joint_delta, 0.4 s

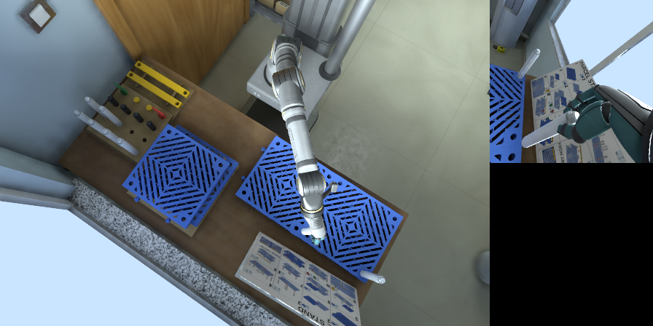R joints -23 46 29 46 -18 49 -3, 553 404 270, 7 8 -99, 69 72 10, 17, tips 13 24 104, 19 52 105, 3 54 105. Torso joints 503. Base. Camera 677 234 1264, -18 -13 -98, -55 83 -1

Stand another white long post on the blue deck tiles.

R476562492520489416490485t503525490i498485494m500491496 B500500500
